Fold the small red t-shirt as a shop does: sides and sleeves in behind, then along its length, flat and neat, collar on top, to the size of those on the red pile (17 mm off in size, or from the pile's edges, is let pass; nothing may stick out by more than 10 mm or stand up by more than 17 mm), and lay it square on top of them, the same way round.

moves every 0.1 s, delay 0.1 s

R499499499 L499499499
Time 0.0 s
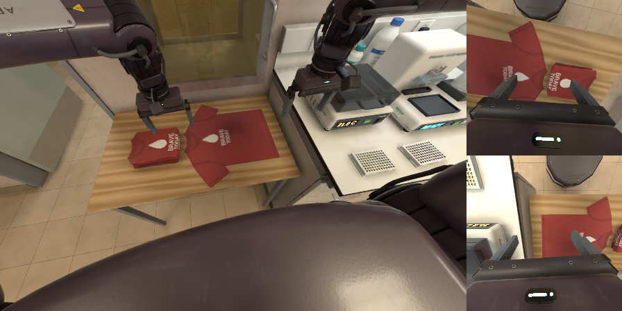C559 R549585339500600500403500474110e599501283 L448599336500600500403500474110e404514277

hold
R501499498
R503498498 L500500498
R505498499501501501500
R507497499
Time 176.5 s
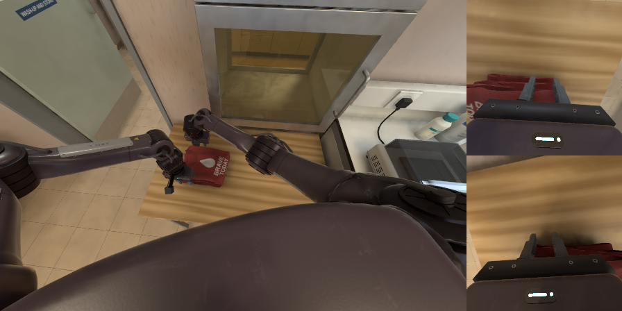C559 R455672371498597525599506485032e521592304 L443670314500600500401500515035e393562276

R501499496
R501498495
R501498494
R501499494
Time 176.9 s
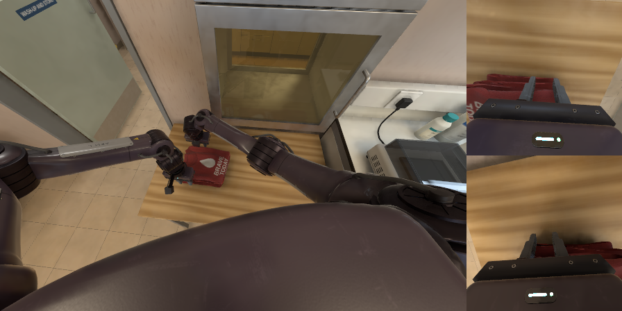C559 R455672370498597525599506485032e521593304 L443670314500600500401500515035e393562276

R501499494
R501498494
R501498494
R501498495
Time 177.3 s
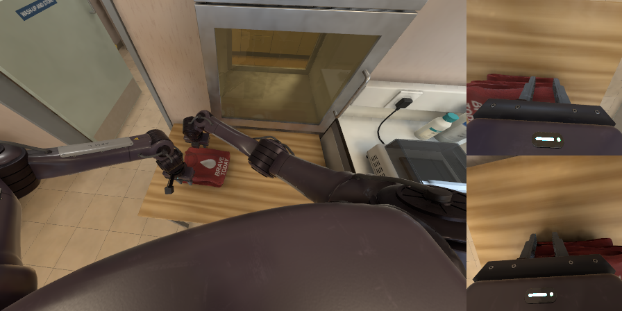C559 R455672368498597525599506485032e523594303 L443670314500600500401500515035e393562276

R502499495
R501499494
R501498494
R501498495
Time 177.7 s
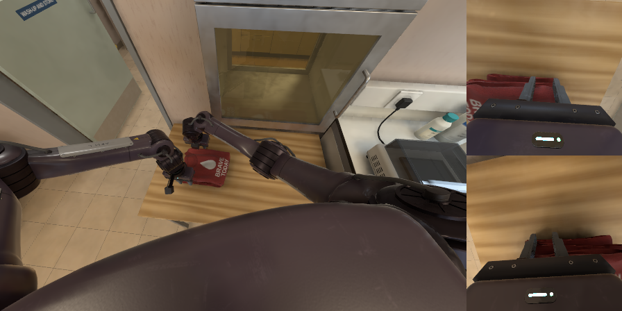C559 R454672366498597525599506485032e524596302 L443670314500600500401500515035e393562276

R500498496
R500499496
hold
hold
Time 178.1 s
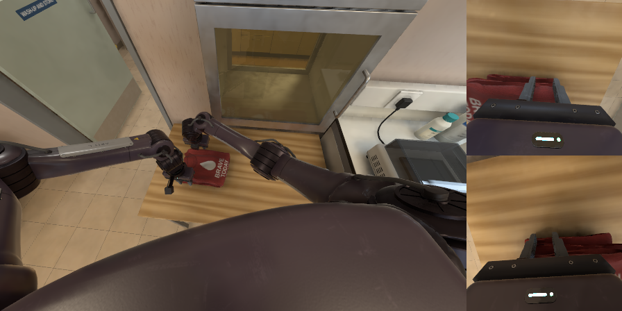C559 R454672365498597525599506485032e524596302 L443670314500600500401500515035e393562276

hold
R501499500 L501499498
R501499503 L501499496
R502497507499499500500 L500499493
R502496509499499500503 L500498490
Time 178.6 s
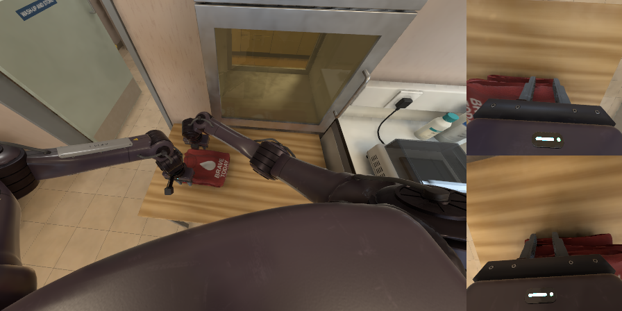C559 R454672366498597525599505485032e523596302 L443670313500600500401500514035e392562275

R502495507 L500497492
R502492503500500500509 L500494494500500501507
R501487499 L501490496
R501483498500500500514 L502487497500500500514
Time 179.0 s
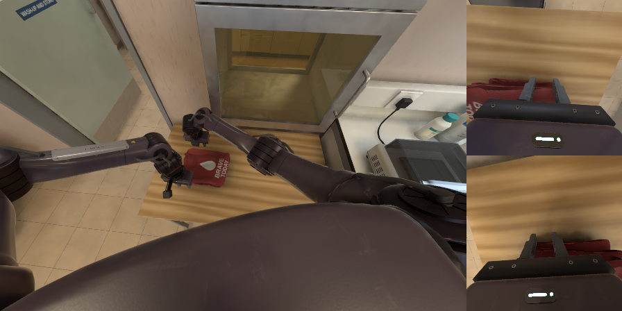C559 R455670369499597524599505486036e522593304 L443668310500600500401500514035e391561274

R500481498 L502485498e499491501
R500480499500500500509 L502483498500500500509
R499481498 L501484499
R499483497500500500511 L502485499500500500509
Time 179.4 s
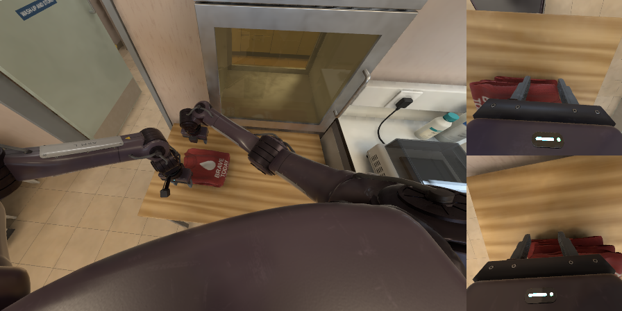C559 R454662369498597524599505486059e522592304 L443662310500600500401500514059e389557274

R499485495 L503486500
R499486493500500500511 L503487502500500500513
R498487490 L503488504
R498488488500500500514 L504488505500500500513
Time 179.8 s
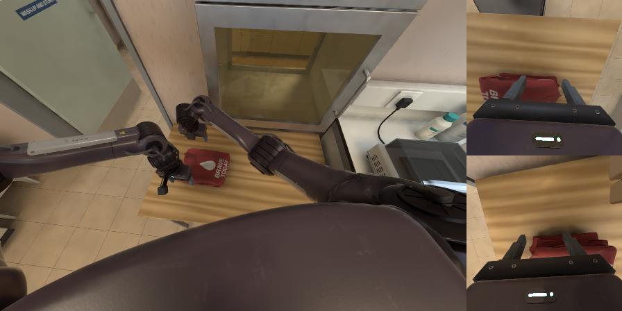C559 R453656367499597524599505486081e522593304 L444656310500600501401500514081e389555273

R498488486 L506489506
R498489485500500500511 L506489507500500501511
R497490485 L504490508
R498493487500500500504 L504492507500500500505
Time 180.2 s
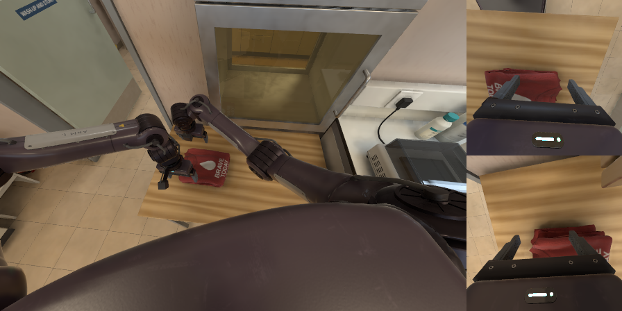C559 R451651362498597524599505486106e521596301 L446651313500600500401500514105e390553275

R499495490 L504494504
R500496492 L503495503
R501497495
hold
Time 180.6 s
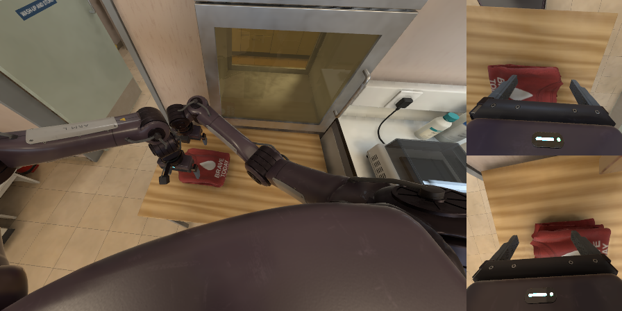C559 R450648357498597524599505486110e520598298 L447648316500600500401500514110e391551276

hold
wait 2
R501499499
R501499500
hold
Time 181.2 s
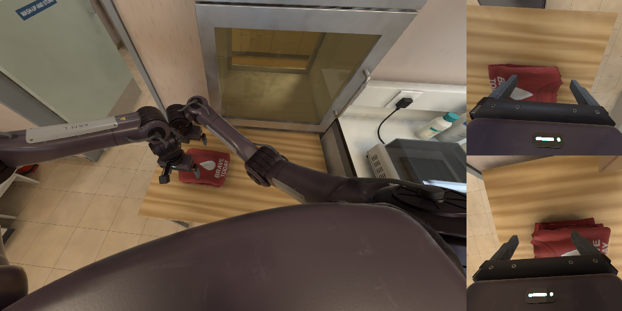C559 R450648357499597524599505486110e520598298 L447648316500600500401500514110e391551276

hold
hold
R502500500500500501495 L502500498
R502501503500500501485 L503501496500501500500
R503503505499500500500 L504502494
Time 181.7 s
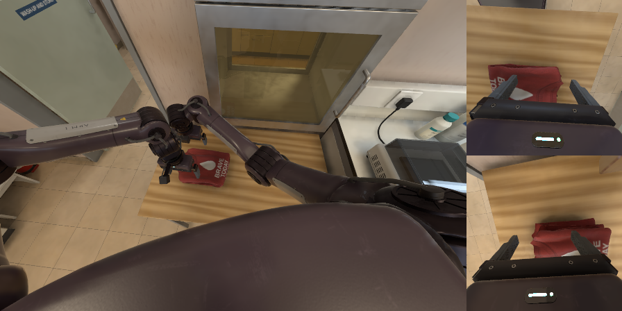C559 R450649358498597524599506486110e520598299 L447649315500600500401500515110e391552276

R504504507498500500470 L505503492500501500500
R505506509 L506505490500502500500e501500501
R505506510498500501485 L506506489500502500500
R505507510498500501500 L506506489500502500500
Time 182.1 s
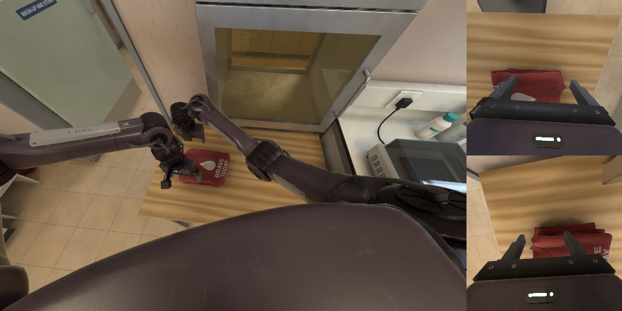C559 R451652362498598522599505486073e521595301 L449651312500600500401500517110e392553276

R504508509498500501490 L506507489500502500500
R504509507498500500500 L506507491500502500500
R504509505498500500493 L506507492499502500500
R504509503498500501500 L505508494500502500500
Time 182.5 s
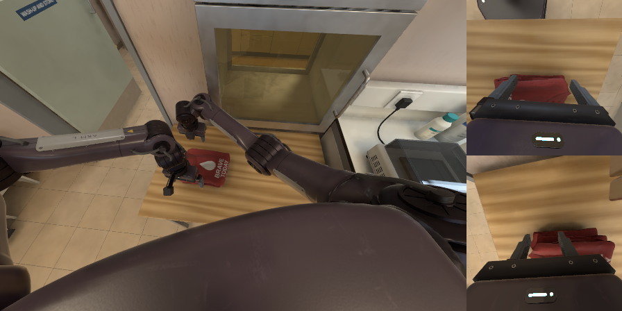C559 R452656366498598518599505485050e520592304 L451654308500600500402500520110e392554276

R504510502499500501494 L505508495500502500500
R504511500 L505509496
R503512499500500500495 L505510497500501500500
R503514498 L504511498
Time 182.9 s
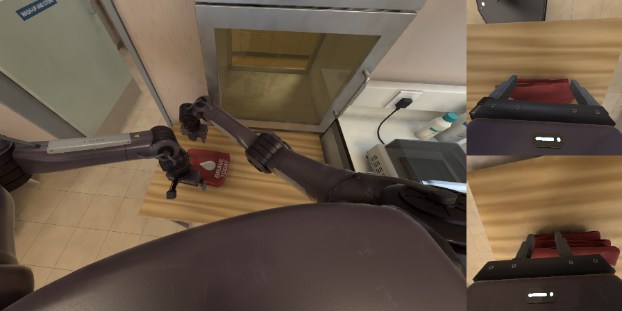C559 R453661367497599517599505485038e520590305 L453659306500600499402500522110e393557277

R502514498500500500496 L503511498
R502514498 L503512498
R502513499 L504512499
R502511499 L504512499
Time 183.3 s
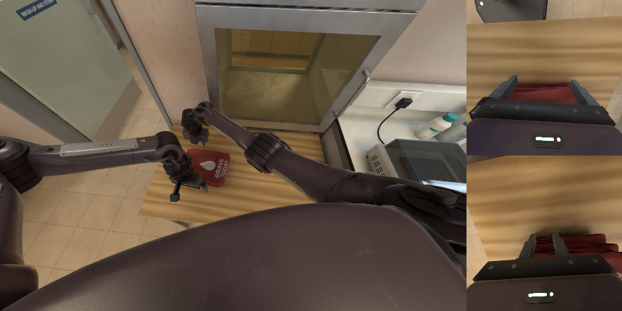C559 R454669367497599516599505485034e519590304 L454665306500600500403500523110e395561278

R502508498 L503511499
R501505494 L502508500
R500503491 L502505501
R501501492 L502502502
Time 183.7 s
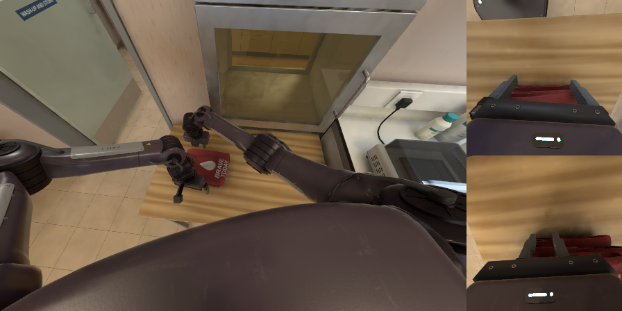C559 R454672366497599516599505485034e519590304 L455669306500600500403500523110e396563278

R501500494 L501501503e506498505
R501499496 L501500503e504497504
hold
L502499502
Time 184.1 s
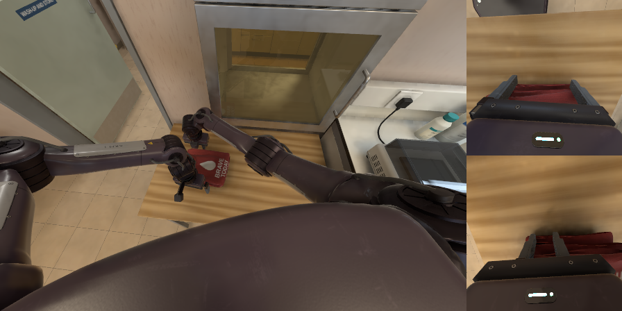C559 R453672365497599517599505485034e520592303 L455669307500600499403500523110e397562280

L502499504
R502499498 L502499504
L501499504
L501499504
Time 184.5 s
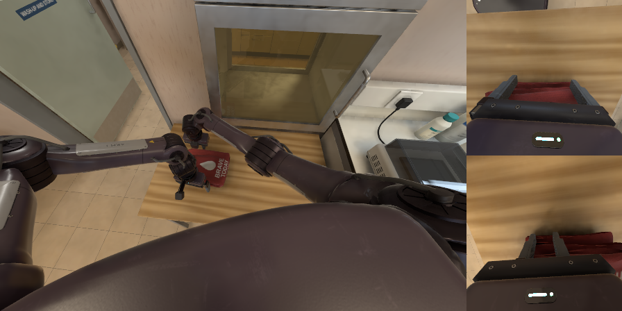C559 R454672365497599517599505485035e520592303 L455669309500600500403500523110e398562280

L502499505
L502499505
L502500504
L502500505
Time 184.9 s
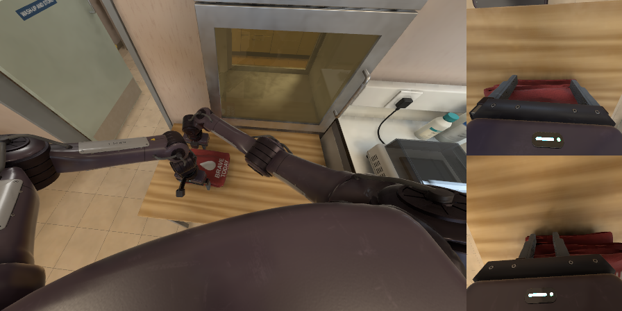C559 R454672365497599517599505485034e520592303 L456669311500600499403500522110e399563281

L502499506
L502499507
L502500508
L502500507
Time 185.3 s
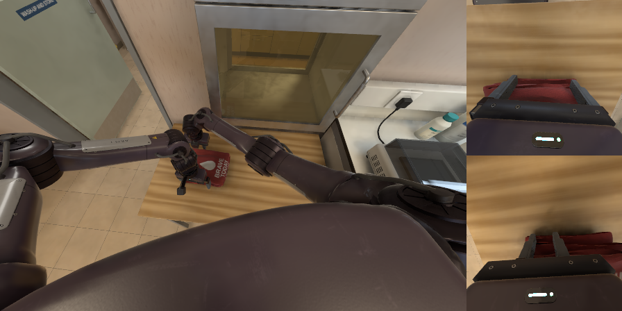C559 R454672365497599517599505485034e520592304 L456669313500600499402500521110e400563282

L501501503
hold
hold
hold
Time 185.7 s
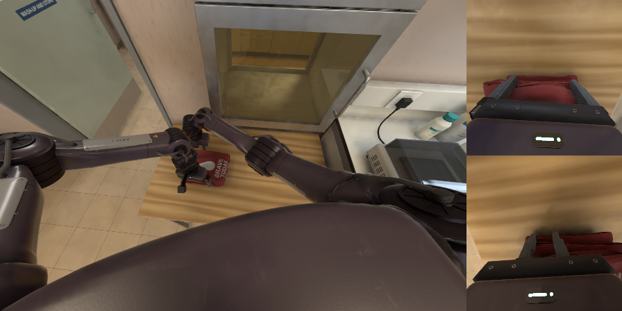C559 R454672365497599517599505485034e520592303 L456669314500600500403500522110e401563282

L501500499
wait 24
R501499497
hold
hold
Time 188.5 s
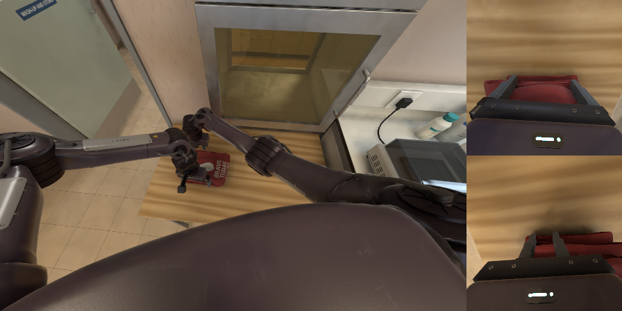C559 R454672365497599517599505485034e520592303 L456669314500600500403500522110e401563282

hold
hold
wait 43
R501499498
R501498502 L501498498
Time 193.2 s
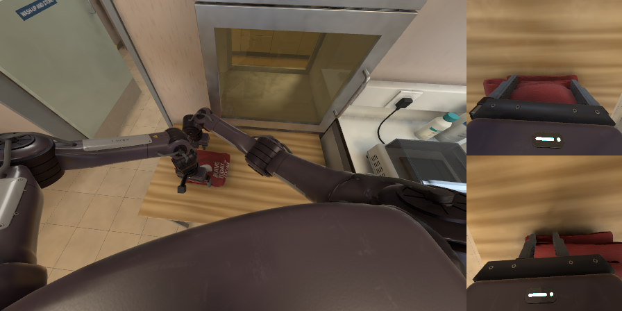C559 R454672365497599517599505485034e520592303 L456669314500600500403500522110e401563282

R502497505499499500500 L501496496
R503496506 L500496495
R502495504 L500497496
R501496501
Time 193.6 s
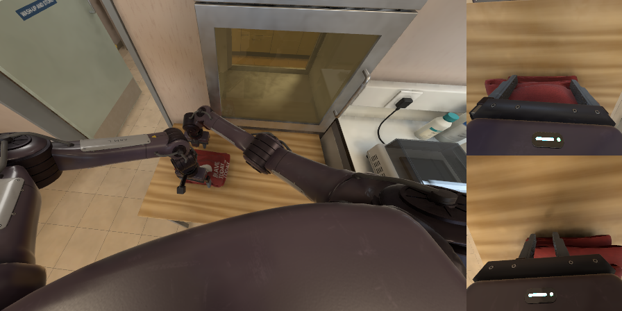C559 R454671367497599516599505486034e519590304 L456668313500600500403500523110e400562282

hold
hold
hold
R502496499 L500499499501500500500
R502493499500500501506 L500499499502500500500
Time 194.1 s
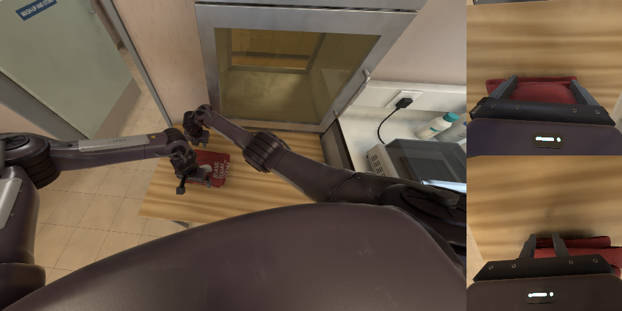C559 R454671368497599516599505486034e518589305 L456668313500600500403500523110e400562281

R502489498 L501499499502500500500
R502487497500500500512 L501499498503500499500
R502485497 L501499498504500499500
R502484496500501500519 L500499499504500499500
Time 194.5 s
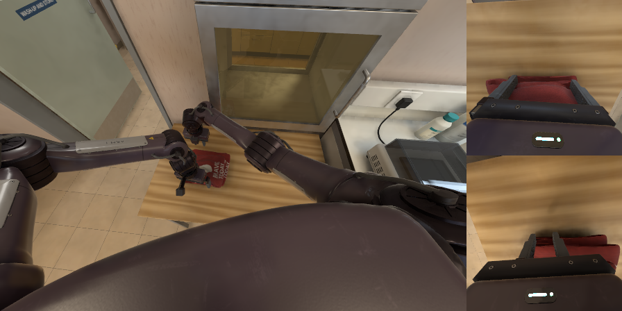C559 R454667368497599516599506486034e519590305 L456667313501600503403500523110e398562280

R502485495 L501499499503500499500
R502487495500500500506 L501499500504500500500
R501489495 L501499499504500500500
R501490493499500499507e498501497 L501499499504500499500
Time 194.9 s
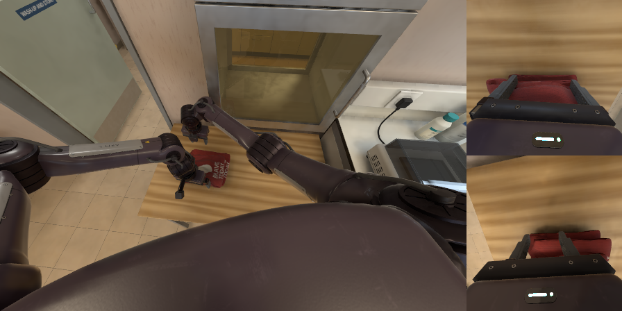C559 R454661366497599516599506485059e521591305 L456667313502600509403500523110e396562279

R502490491498500499500 L501499499504500499500
R502491489498500499507 L500499499504500499500
R503492487498500499500 L501499499504500499500
R503492485498500499507 L501499499504500499500
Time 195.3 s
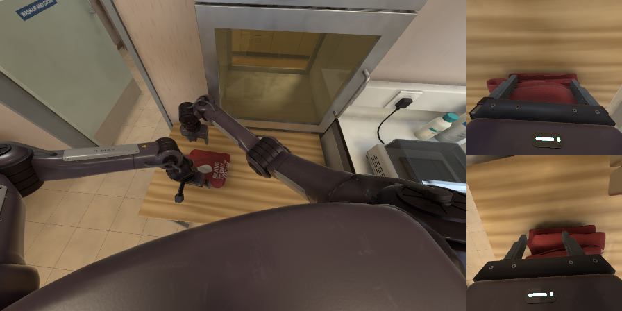C559 R455657363498599514599504485073e521593303 L456667313503599515403500523110e394562277

R503493483498500499500 L501499499504500499500
R502494482498500499505 L501499499504500499500
R502496483498500499500 L501499499503500500500
R503497485498500499503 L500499499503500500500
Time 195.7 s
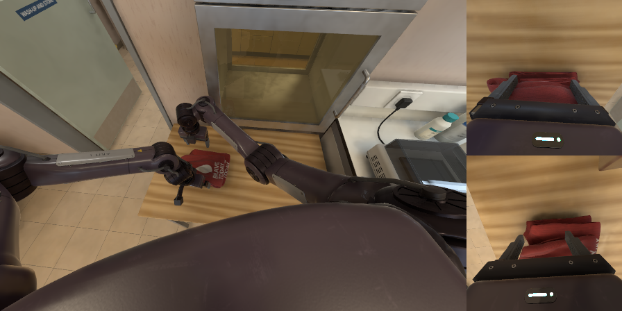C559 R455654356499599511599502485085e519597298 L456667313505598521403500523110e391563274

R502498487
R502498491499500499500 L501499499502500500500
R502498495e498496503
Re499496505
